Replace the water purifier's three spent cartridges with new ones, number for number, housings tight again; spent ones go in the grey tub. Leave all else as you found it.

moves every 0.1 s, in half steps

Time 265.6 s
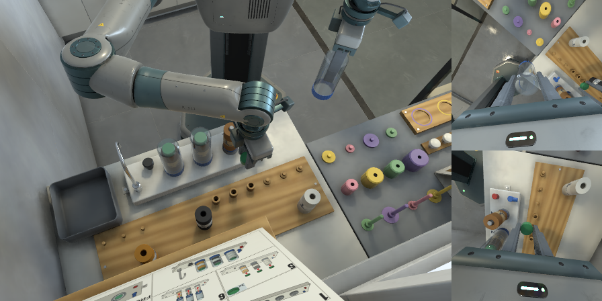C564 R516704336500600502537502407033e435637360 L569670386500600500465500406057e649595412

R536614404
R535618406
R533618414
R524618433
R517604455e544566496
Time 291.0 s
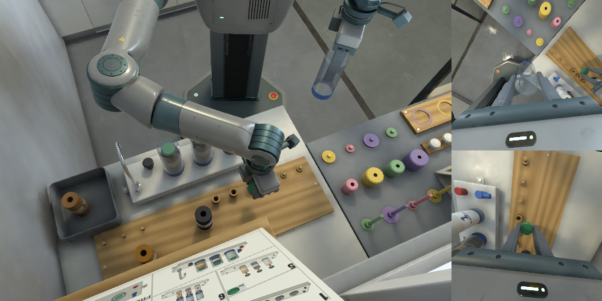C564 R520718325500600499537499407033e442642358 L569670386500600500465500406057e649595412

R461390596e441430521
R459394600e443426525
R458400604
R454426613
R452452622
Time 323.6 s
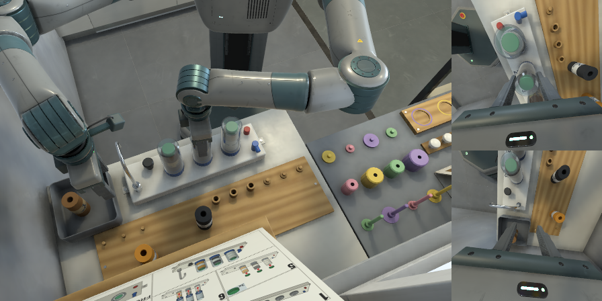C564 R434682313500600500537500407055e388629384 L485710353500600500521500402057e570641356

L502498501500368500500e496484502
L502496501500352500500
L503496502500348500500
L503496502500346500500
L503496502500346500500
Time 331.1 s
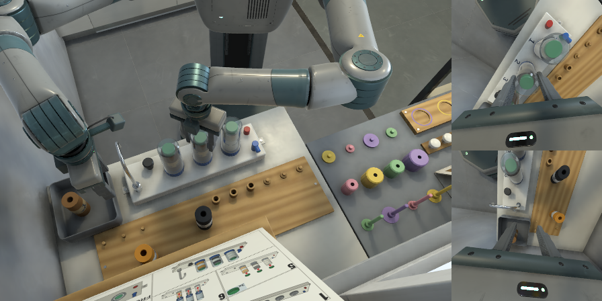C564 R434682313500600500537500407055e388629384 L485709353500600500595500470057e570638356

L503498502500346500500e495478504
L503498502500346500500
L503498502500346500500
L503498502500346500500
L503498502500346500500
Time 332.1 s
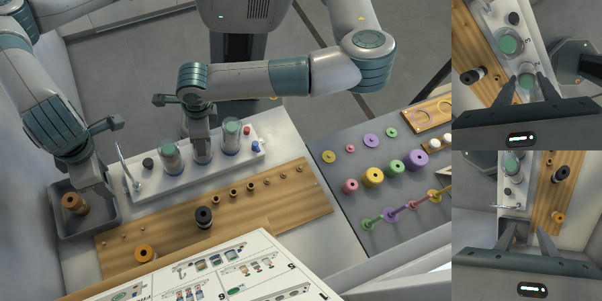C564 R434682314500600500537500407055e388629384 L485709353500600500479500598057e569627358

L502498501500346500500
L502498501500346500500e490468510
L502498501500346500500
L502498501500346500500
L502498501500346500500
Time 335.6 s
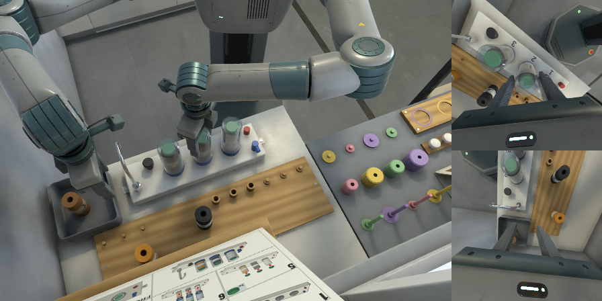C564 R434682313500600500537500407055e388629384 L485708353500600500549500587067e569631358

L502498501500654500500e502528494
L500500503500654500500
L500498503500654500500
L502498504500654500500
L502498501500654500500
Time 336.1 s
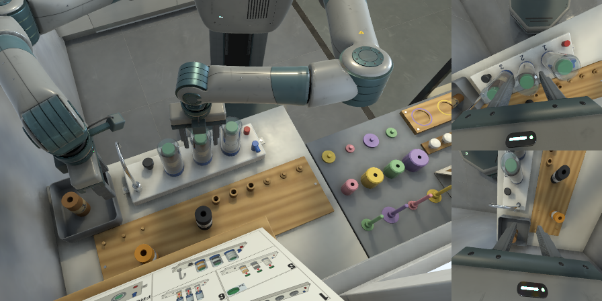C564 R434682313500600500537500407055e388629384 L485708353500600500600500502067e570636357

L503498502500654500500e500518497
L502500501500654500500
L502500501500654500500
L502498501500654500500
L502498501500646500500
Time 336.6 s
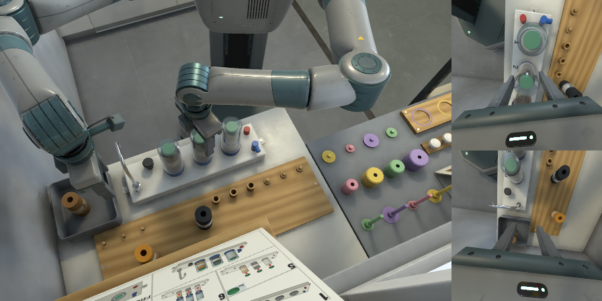C564 R434682313500600500537500407055e388629384 L485708353500600500552500415067e570640356

L503498502500606500500
L502498504500562500500
hold
L502498501499508502479
L502498501
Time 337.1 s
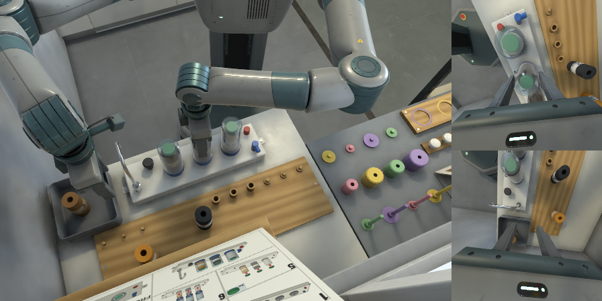C564 R434682313500600500537500407055e388629384 L485708353500600500517500402058e570641356

hold
hold
L502498501500492500500
L502498501500454500500
L502498501500408500500
L502498501500372500500
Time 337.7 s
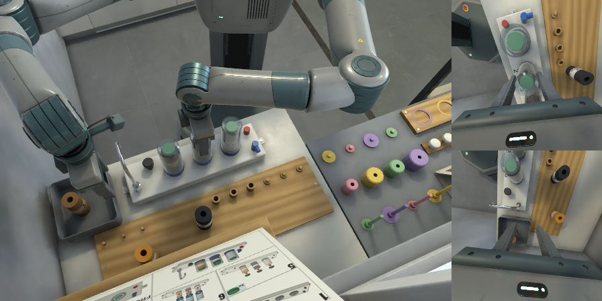C564 R434682314500600500537500407055e388629384 L485708353500600500535500407058e570641356

L502498501500354500500e500480503
L502498501500350500500
L502498501500346500500
L503498502500346500500
L503498502500346500500
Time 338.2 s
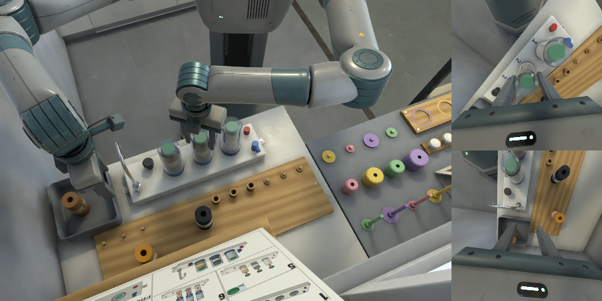C564 R434682314500600500537500407055e388629384 L485708353500600500598500480058e570637356

L503498502500346500500
L503498502500346500500e494474505
L503498502500346500500
L503498502500346500500
L502498501500346500500
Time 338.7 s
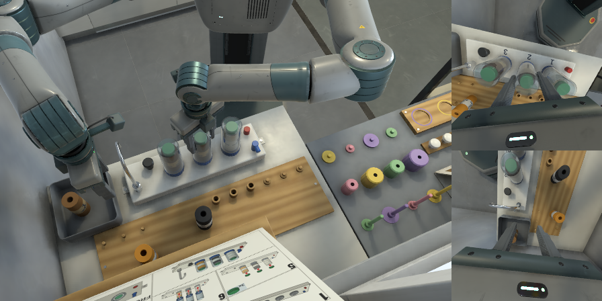C564 R434682314500600500537500407055e388629384 L485708353500600500567500575058e570632357

L502498501500346500500
L502498501500346500500
L502498501500346500500
L502498501500346500500e491470508
L502498501500346500500
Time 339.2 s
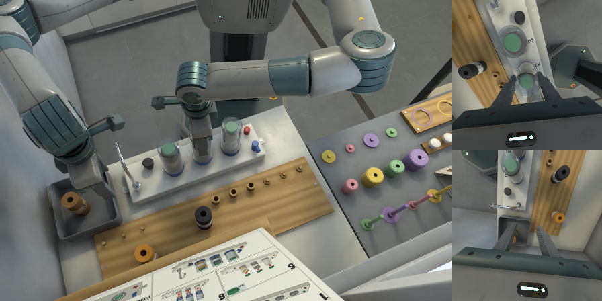C564 R434682313500600500537500407055e388629384 L485708353500600500469500595058e569627359

L502498501500346500500
L502498501500346500500
L502498501500346500500e490464513
L502498501500346500500
L502498501500346500500
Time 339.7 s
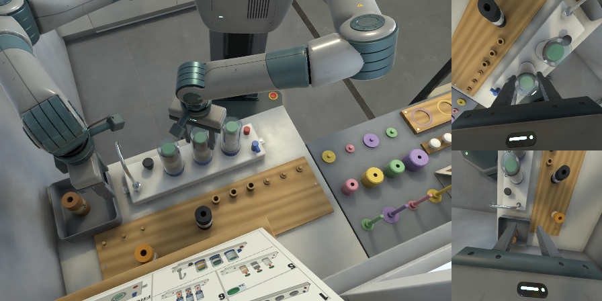C564 R434682314500600500537500407055e388629384 L485708353500600500402500521058e567619361

L502498501500346500500
L502498501500348500500
L502498501500346500500
L502498501500346500500e477452523
L502498501500354500500
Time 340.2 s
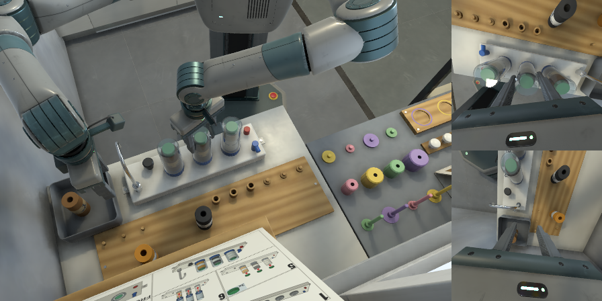C564 R434682314500600500537500407055e388629384 L485708353500600500432500426058e564611365

L502498501500392500500
hold
hold
hold
hold
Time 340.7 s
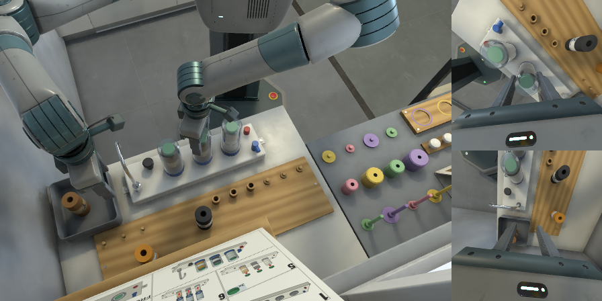C564 R434682313500600500537500407055e388629384 L485708353500600500473500404058e562605367

hold
L502498501500546500510
L503498502500592500500
L503498502500630500500
L503498502500646500500
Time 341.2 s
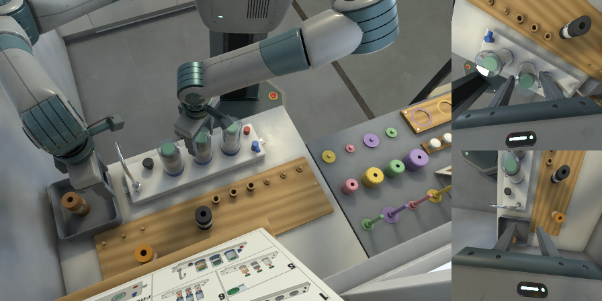C564 R434682313500600500537500407055e388629384 L485708353500600501441500420068e564609365

L503498502499650502500
L502500501499652502500
L502498501499652502500
L502500501500654500500
L502498501500654500500
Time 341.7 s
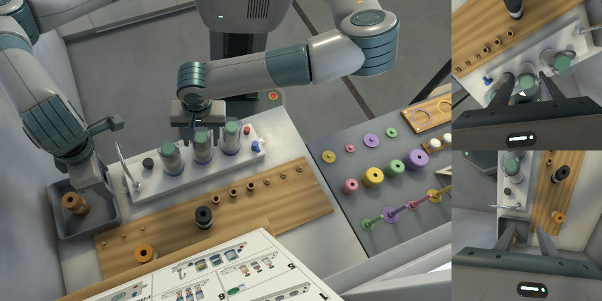C564 R434682313500600500537500407055e388629384 L485708353500600500400500509068e567619361

L502498501500646500500
L502498501499606502500e503526492
L503498502499562502500
L503498502
L503498502500508500478
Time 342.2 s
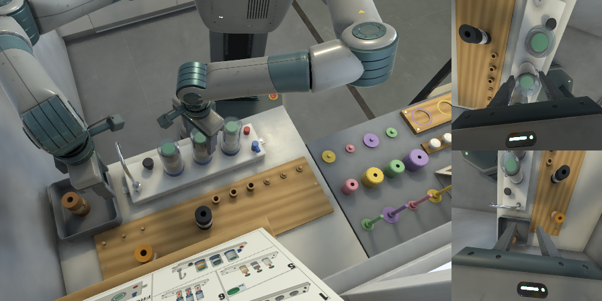C564 R434682313500600500537500407055e388629384 L485708353500600500428500570068e568623360

hold
L502498501
hold
L502498501500492500500
L502498501500452500500
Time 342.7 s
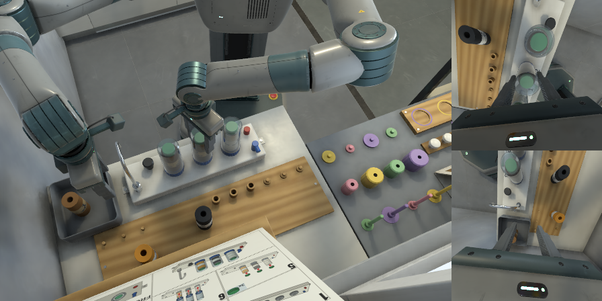C564 R434682313500600500537500407055e388629384 L485708353500600500427500569057e568623360

L502498501500408500500
L502498501500372500500
L502498501500356500500
L502498501500350500500
L502498501500348500500e482458517
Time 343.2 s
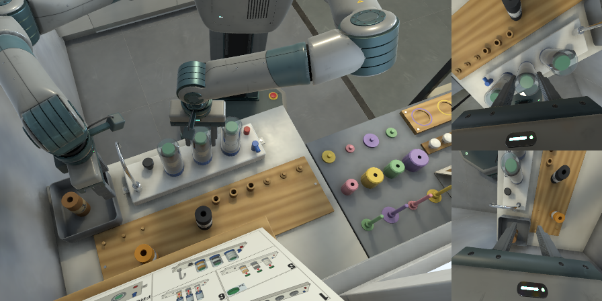C564 R434682314500600500537500407055e388629384 L485707353500600500401500490057e567618362

L502498501500346500500
L502498501500346500500
L502498501500346500500
L503498502500354500500
L503494502500394500500
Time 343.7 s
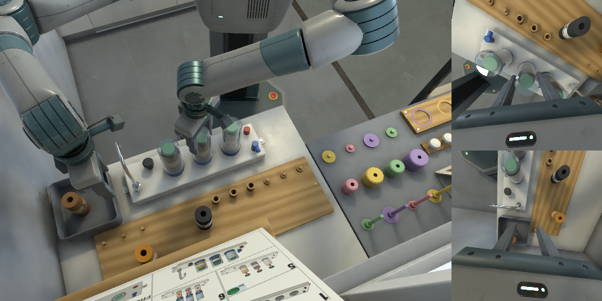C564 R434682313500600500537500407055e388629384 L485707353500600500457500410057e563608366

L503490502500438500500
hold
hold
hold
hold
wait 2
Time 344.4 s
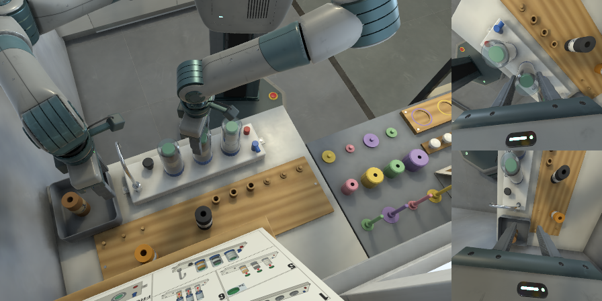C564 R434682313500600500537500407055e388629384 L485706353500600500474500403057e562606367

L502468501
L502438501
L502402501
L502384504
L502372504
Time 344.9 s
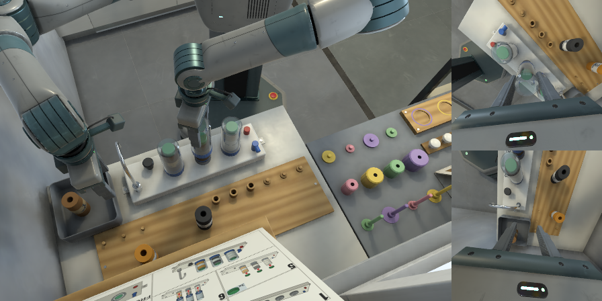C564 R434682313500600500537500407055e388629384 L485692353500600500474500404058e564600370

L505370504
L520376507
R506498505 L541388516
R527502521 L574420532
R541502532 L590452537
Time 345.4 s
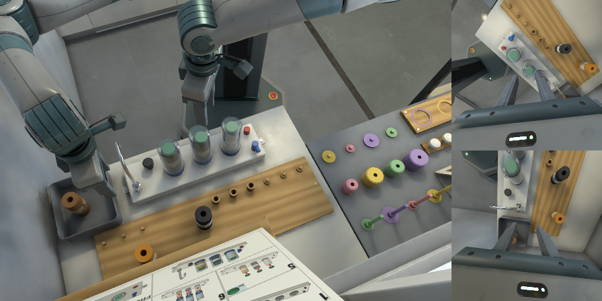C564 R435682315500600500537500407055e388629384 L491671355500600500474500404046e571589377

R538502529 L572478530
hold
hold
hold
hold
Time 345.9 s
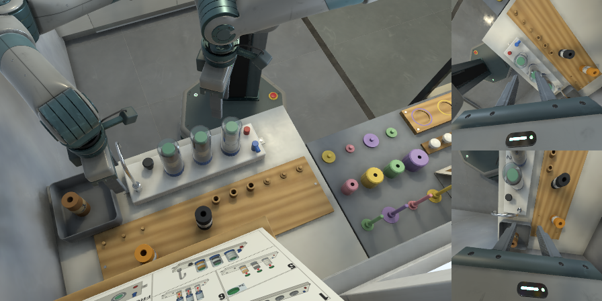C564 R439683317500600500537500407055e388629384 L498670358500600500474500404046e580587379

hold
R502496501 L503500502500502500528
R492494494 L497508500500510500500
R481494485 L487520497500520500500
R475494481 L479534494500532500500
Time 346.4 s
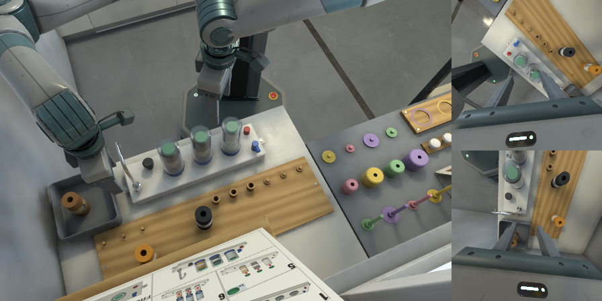C564 R437682316500600500537500407055e388629384 L497671358500600500468500405074e579588378

R473494479 L473544492500542500500
R481494485 L472548491500548500500
L472550491500550500500
L470550490499550502500
R500496503 L470550490499548502500
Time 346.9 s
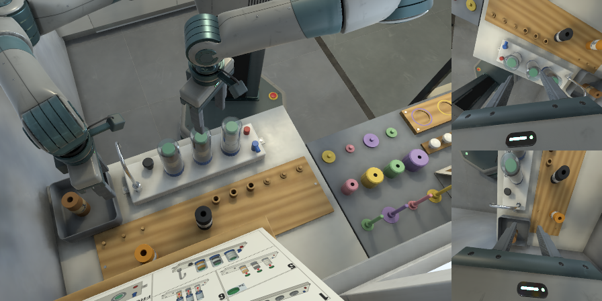C564 R434682313500600500537500407055e388630384 L491681355500600500440500420074e574596372

L470554490499548502500
L470560492500548500500
L476584492500540500500
L482606494499530502500
L491612498499518502500
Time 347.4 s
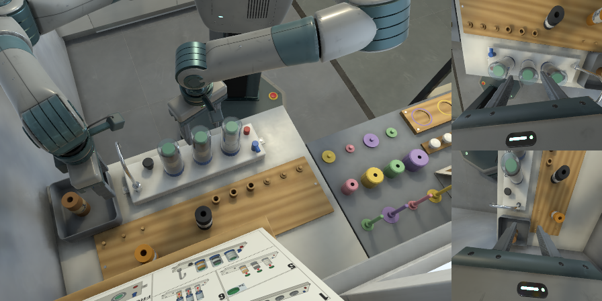C564 R434681314500600500537500407055e388630384 L486697353500600501420501440074e568607366

L496596502
L500564503
hold
hold
hold
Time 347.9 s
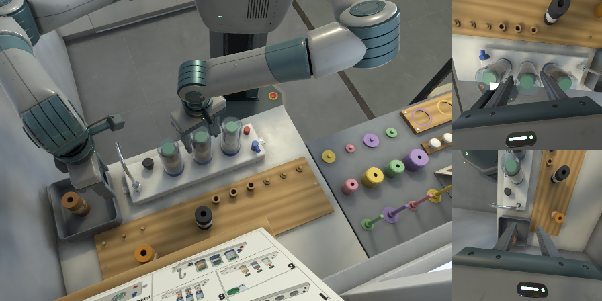C564 R434681314500600500537500407055e388630384 L486707353500600500419500442074e566614363

hold
hold
L502498501500500500493
hold
hold
hold
